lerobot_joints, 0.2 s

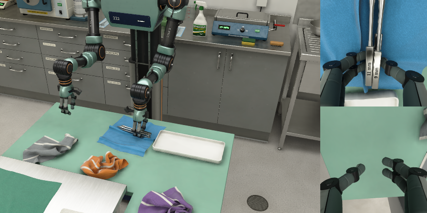R joints 15 -8 91 -8 -105 0, 496 -188 933, 1 0 -100, 100 0 1, 31, tips 0 -24 145, 12 24 147, -12 24 146. L joints 11 -8 84 -8 -95 -7, 480 187 867, 0 0 -100, -99 14 0, 20, tips 0 18 145, 12 -19 146, -12 -19 146. Torso joints 861. Base. Camera 1707 677 1884, -80 -26 -55, -31 95 1
{"right_j1.pos": 14.8, "right_j2.pos": -8.2, "right_j3.pos": 91.0, "right_j4.pos": -8.2, "right_j5.pos": -105.3, "right_j6.pos": -0.2, "right_grip.pos": 25, "right_thumb_x.pos": 0.0, "right_thumb_y.pos": -24.5, "right_thumb_z.pos": 145.4, "right_index_x.pos": 11.5, "right_index_y.pos": 23.6, "right_index_z.pos": 146.6, "right_middle_x.pos": -11.5, "right_middle_y.pos": 23.7, "right_middle_z.pos": 146.4, "left_j1.pos": 11.1, "left_j2.pos": -7.6, "left_j3.pos": 83.9, "left_j4.pos": -7.5, "left_j5.pos": -95.0, "left_j6.pos": -7.0, "left_grip.pos": 16, "left_thumb_x.pos": 0.0, "left_thumb_y.pos": 18.2, "left_thumb_z.pos": 144.9, "left_index_x.pos": 11.5, "left_index_y.pos": -18.9, "left_index_z.pos": 146.0, "left_middle_x.pos": -11.5, "left_middle_y.pos": -18.7, "left_middle_z.pos": 146.4, "t1.pos": 860.5, "forward.pos": 0.0, "left.pos": 0.0, "turn_left.pos": 0.0}

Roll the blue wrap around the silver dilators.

{"right_j1.pos": 14.8, "right_j2.pos": -8.2, "right_j3.pos": 91.0, "right_j4.pos": -8.2, "right_j5.pos": -105.3, "right_j6.pos": -0.2, "right_grip.pos": 25, "right_thumb_x.pos": 0.0, "right_thumb_y.pos": -24.8, "right_thumb_z.pos": 145.5, "right_index_x.pos": 11.5, "right_index_y.pos": 24.3, "right_index_z.pos": 146.6, "right_middle_x.pos": -11.5, "right_middle_y.pos": 24.0, "right_middle_z.pos": 146.5, "left_j1.pos": 11.1, "left_j2.pos": -7.6, "left_j3.pos": 84.3, "left_j4.pos": -7.5, "left_j5.pos": -95.4, "left_j6.pos": -7.0, "left_grip.pos": 4, "left_thumb_x.pos": 0.0, "left_thumb_y.pos": 8.2, "left_thumb_z.pos": 140.9, "left_index_x.pos": 11.5, "left_index_y.pos": -10.9, "left_index_z.pos": 143.1, "left_middle_x.pos": -11.5, "left_middle_y.pos": -10.7, "left_middle_z.pos": 143.4, "t1.pos": 860.5, "forward.pos": 0.0, "left.pos": 0.0, "turn_left.pos": 0.0}
